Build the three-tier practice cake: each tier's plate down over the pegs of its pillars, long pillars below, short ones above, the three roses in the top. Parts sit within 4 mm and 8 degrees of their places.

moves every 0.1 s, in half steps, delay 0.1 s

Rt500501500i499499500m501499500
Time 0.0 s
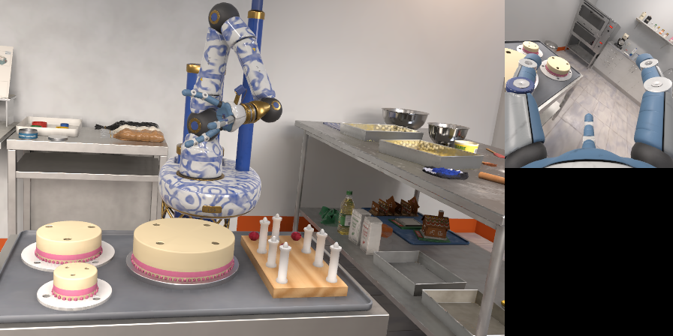C512 R466547601420512441441501581142t500418647i570541647m430541647e477477671

Ri496498501m504498501
Rt500519506i484491505m516491505
Rt500524507i483491505m517491505
Rt500524506i483490504m517490504
Rt500525503i483490502m513492502
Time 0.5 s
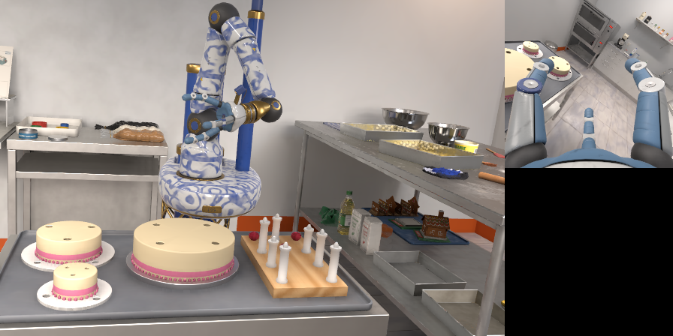C512 R466547601420512441441501581112t500438653i556533651m444533651e477477671

Rt500525501i483490501m510494500
Rt500524499i483490500m507496499
Rt500517498i484490499m506497499
Rt500513496i484491497m506497498
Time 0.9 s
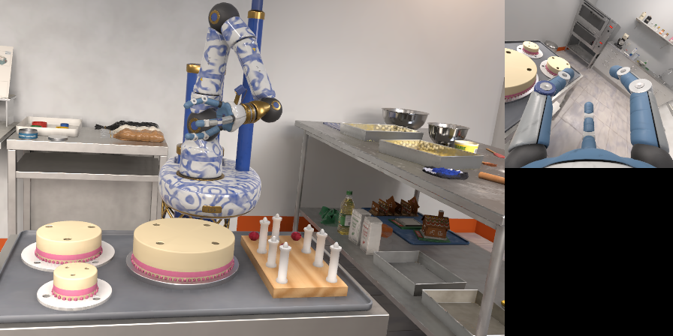C512 R466547601420512441441501581063t500470654i534519652m457525651e477477671

Rt500510495i484491496m506497498
Rt500509495i485491495m506497498
Rt500507496m505497498
Rm505497498
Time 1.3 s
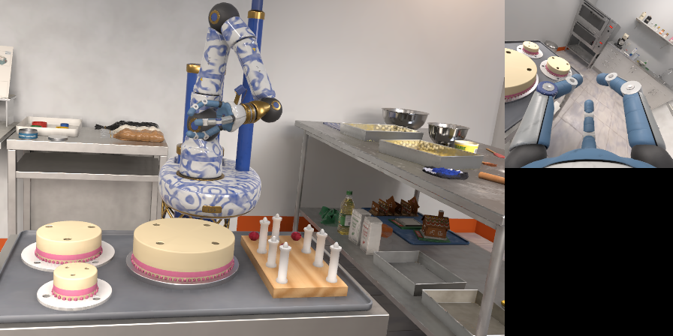C512 R466547601420512441441501581035t500483648i516509647m464521649e477477671

Rm505497498 B502497500
B506490500
Ri499500500 B512480500
B518470500
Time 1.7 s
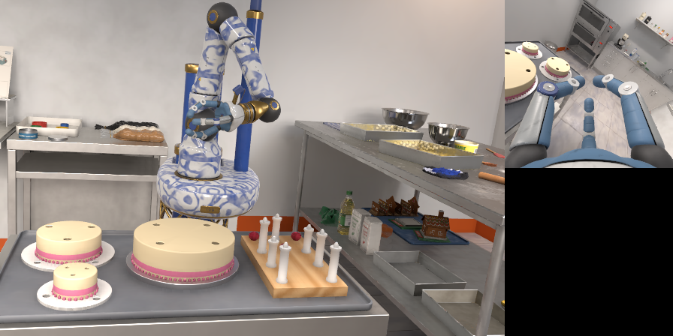C512 R463547598420512441441501581029t500485647i514508647m469518647e473477668

B524462500
B528455500
B531450499
B533446499
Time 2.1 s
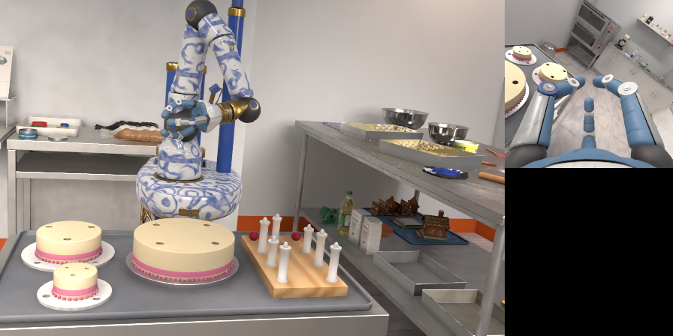C512 R447547587420512441441501581029t500485647i513508647m469518647e460477658

B535444500
B534445500
B532448500
B530452500
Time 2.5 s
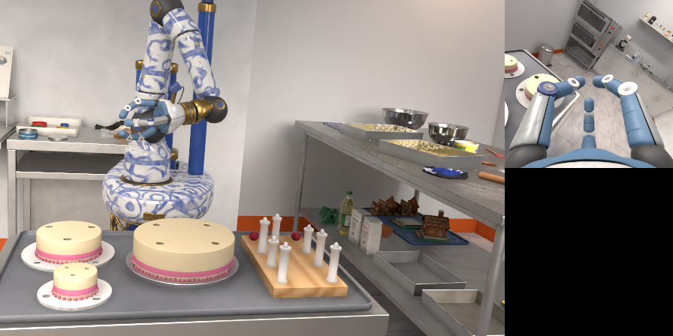C512 R422547567420513442441501581029t500485647i513508647m469518647e432477637

B526458500
B522465500
B516474500
B510483500
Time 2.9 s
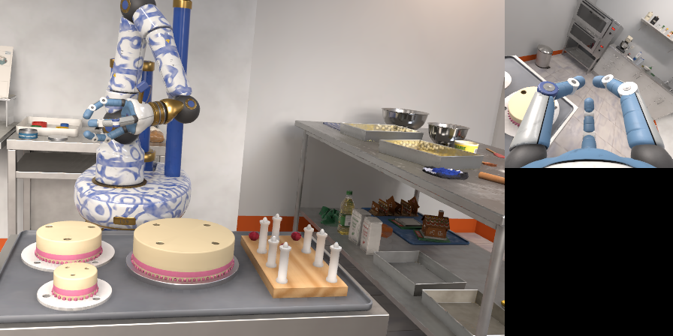C512 R407547556420513442441501581029t500485647i513508647m469518647e418477626

hold
hold
hold
hold
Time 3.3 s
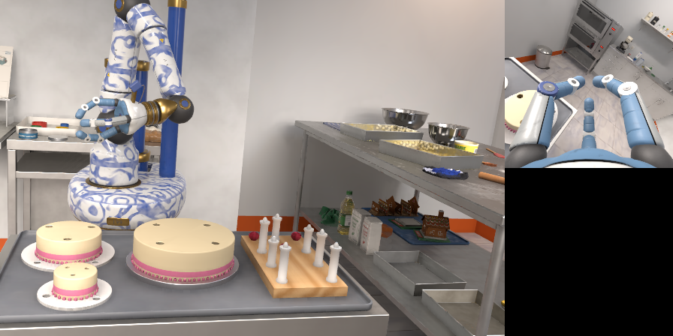C512 R406547555420512442441501581029t500485647i513508647m469518647e416477625

hold
R500494500
R500482500e500482500
R500466500e502464500
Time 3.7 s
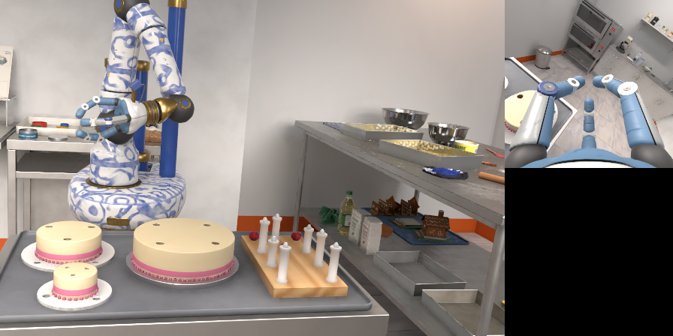C512 R406545555420512442441501581029t500485647i513508647m469518647e416475625

R500458500e502456500
R500462500e504458497
R500472500e504470497
hold
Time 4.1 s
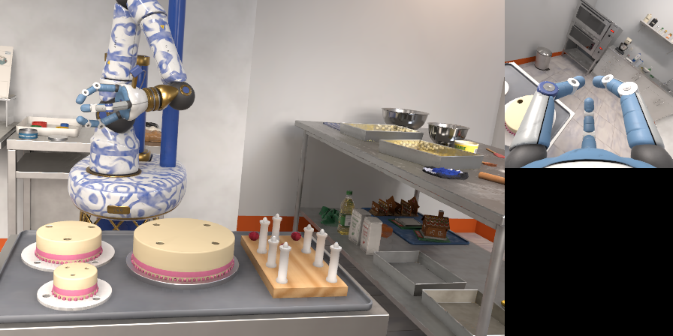C512 R406538555420513442441501581029t500485647i513508647m469518647e416468625

R500498500
hold
hold
hold
R500500500
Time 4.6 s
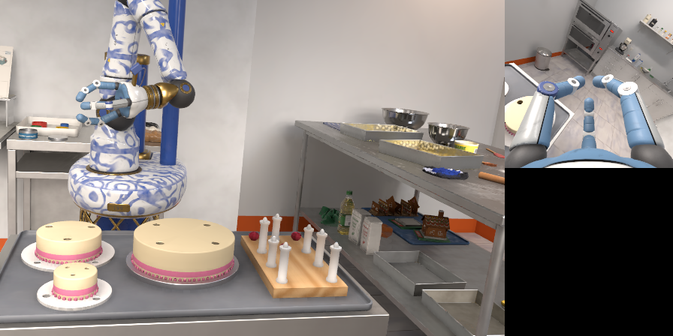C512 R406537555420512442441501581029t500485647i513508647m469518647e416467625

R504506499501500496500
R514518500502502486500
R529532502502504473500
R547548503502506461500
R569560503504508447500
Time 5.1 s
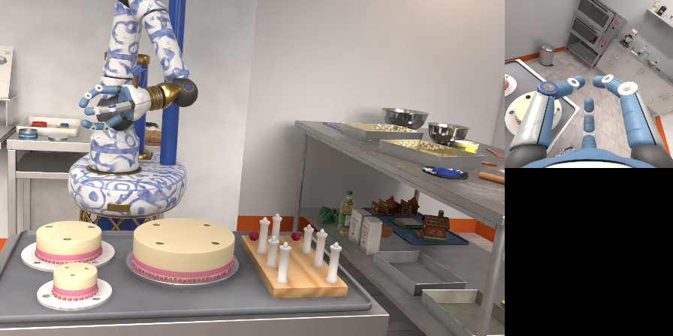C512 R411543555421524443443508582029t500485647i513508647m469518647e418467624

R599572509506510432500
R630578518508512420500e503500491
R664576529512516407500e502502486
R693568543519522400500e504502485
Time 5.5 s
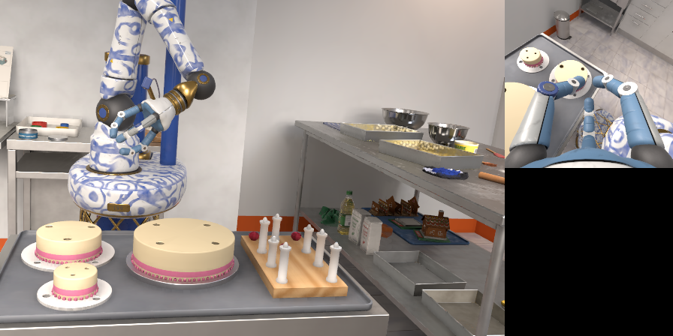C512 R431557558436558449457528586029t500485647i513508647m469518647e420467623

R718552559526528395500e507504483
R734528571534536392500e507504479
R740496574540542391500e506506473
R742462576548548389500e503508465
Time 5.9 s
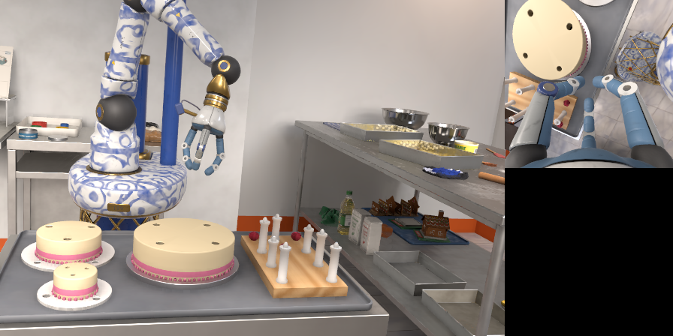C512 R478570570488595471501529596028t500485647i513508647m469518647e423469618

R726444572556554394500e503512451
R688454562566560405500e502518433
R636478544568564419500
R588492517569572435500
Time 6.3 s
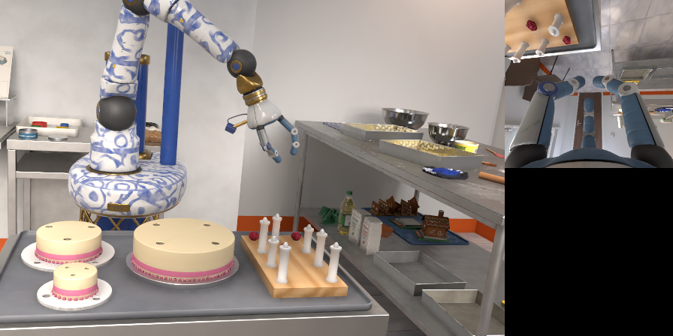C512 R528561586554584499543473586028t500485647i513508647m469518647e425471608

R549496488569582449500
R518496457567588461500e469552393
R488498433563592474500e460558397
R462496413558592485500e454558410
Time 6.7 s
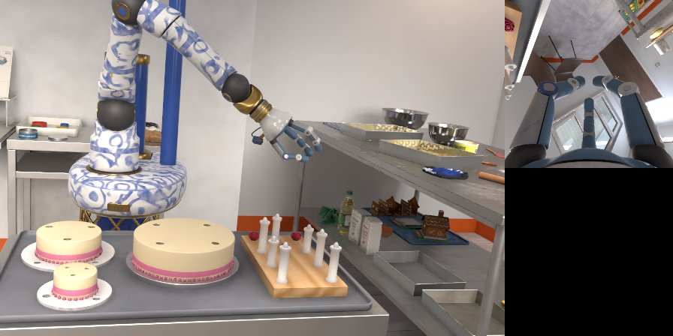C512 R541559582582556488557420517028t500485647i513508647m469518647e420483584

R446492401552588494500e450554425
R432492401546580499500e450548439
R424494417541570506500e452542453
R421496435540562508500e456538464
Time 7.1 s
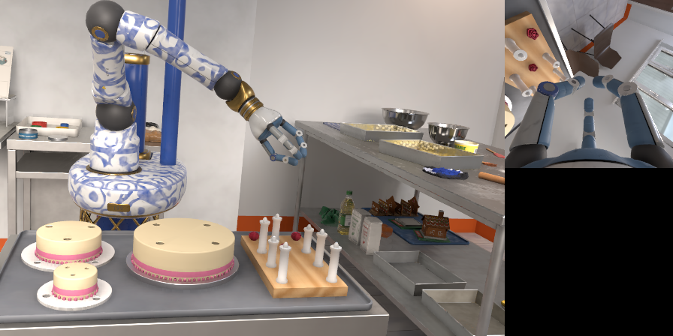C512 R528558561568562462543424452028t500485647i513508647m469518647e408493570

R424500455536550511500e460532474
R431502470530538512500e467526481
R443502485526528510500e474522486
R458500492520520509500e482516491
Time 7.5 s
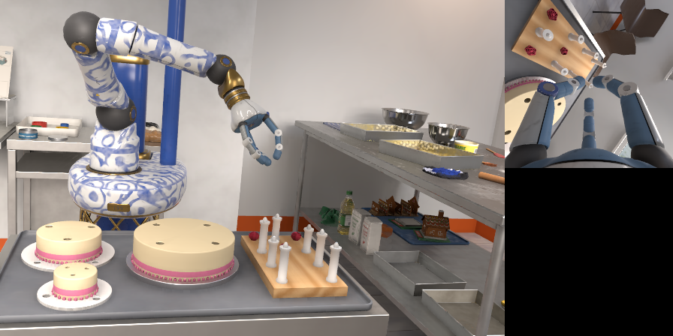C512 R512558552551576459527441424028t500485647i513508647m469518647e401498566

R475500498511512506500e491508495
R490500500505506503500e498502498
hold
hold
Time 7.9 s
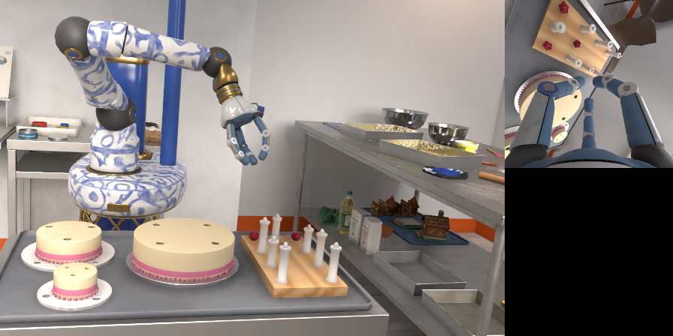C512 R506558552544582463521450416028t500485647i513508647m469518647e398501564

hold
hold
R500502500
R502516498
R505534495
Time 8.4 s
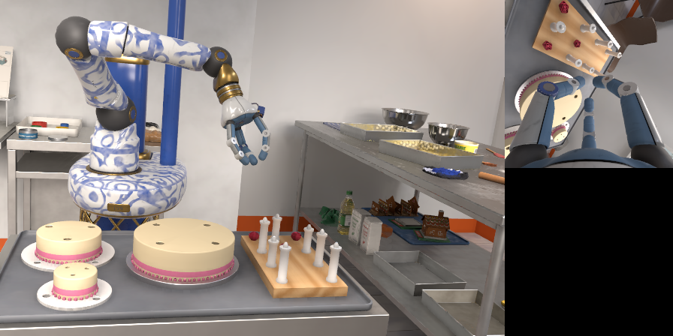C512 R506559552543582462521450416028t500485647i513508647m469518647e399501564

R509558493
R513572492e521528479
R513578490e523534476
R511576490e523534478
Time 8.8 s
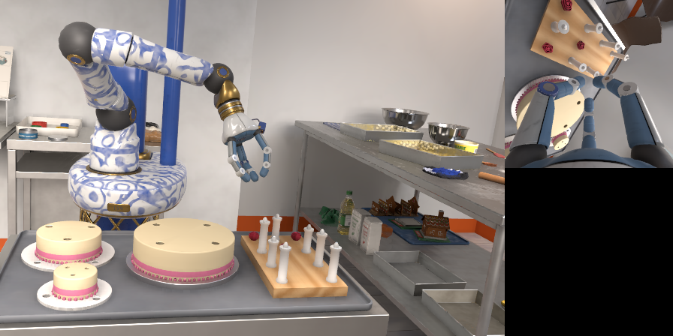C512 R508572550543582462521450416028t500485647i513508647m469518647e403506560

R509560493e518528483
R507538495e512520488
R502518498
hold
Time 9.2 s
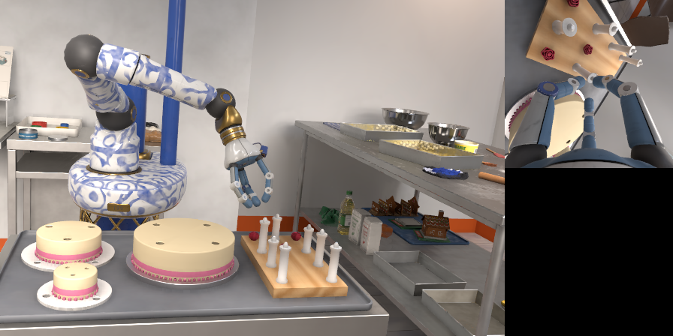C512 R510584548543582462521450416028t500485647i513508647m469518647e406511557

R500500500
hold
R502502498
R507516493
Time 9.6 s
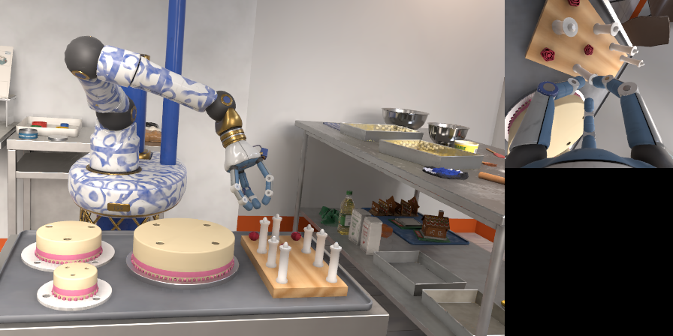C512 R510584548543582462521450416028t500485647i513508647m469518647e406511557

R516530485
R522536482
R520534485
R514528488
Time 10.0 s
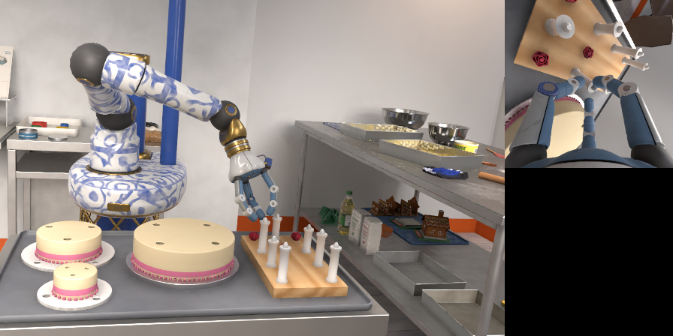C512 R514591545543582462521450416028t500485647i513508647m469518647e410514556

R510522488e511522492
R506520487e505522491
R504516485
R501508492
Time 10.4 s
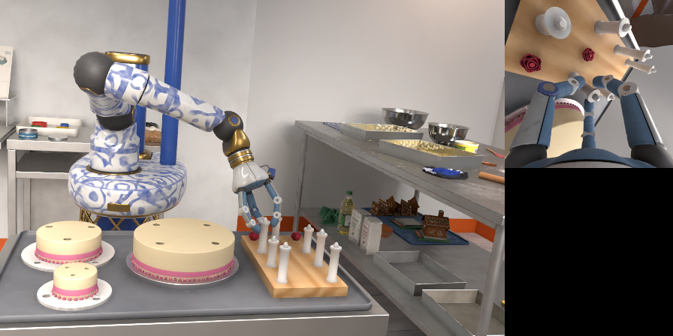C512 R516596542543582462521450416028t500485647i513508647m469518647e413519554

hold
hold
Rt500505500i495497500m509494500
hold
Rm509494500
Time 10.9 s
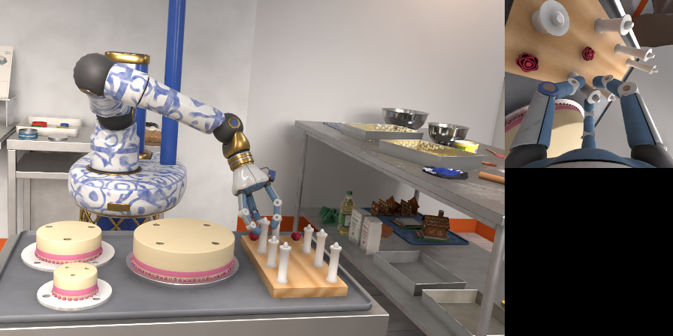C512 R516597541543582462521450416022t500487647i511507647m473516647e413520553

Rt500502500m507496500
hold
Rt500502499m507497498
Rt500503499m509495497
